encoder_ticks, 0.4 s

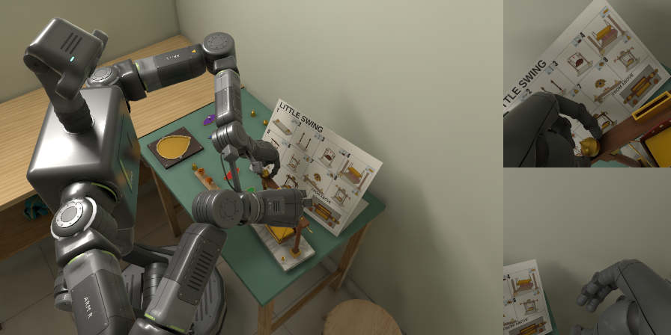R joints 105 73 -81 131 -112 61 -92, 442 -201 433, 29 50 -82, 95 -22 20, 22, tips 15 28 125, 24 65 126, 7 65 125, -10 40 66, -22 39 60. L joints 97 17 -99 112 -119 100 -61, 429 25 249, 0 -1 -100, -91 -42 1, 1, tips 0 -36 124, 29 -61 125, 7 -44 70, -10 -42 62, -22 -41 56. Torso joints 354. Base. Camera 297 -648 1110, 9 63 -77, 99 -13 0
3238,2878,1121,3536,770,2742,998,22,15,28,125,24,65,126,7,65,125,-10,40,66,-22,39,60,3151,2237,927,3317,697,3181,1354,1,0,-36,124,29,-61,125,7,-44,70,-10,-42,62,-22,-41,56,354,0,0,2048

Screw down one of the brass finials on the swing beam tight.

3238,2878,1121,3536,770,2742,998,22,15,28,125,24,65,126,7,65,125,-10,40,66,-21,39,60,3151,2237,927,3317,697,3181,1354,13,17,-29,124,15,-68,125,7,-44,69,-10,-42,61,-21,-41,56,354,0,0,2048
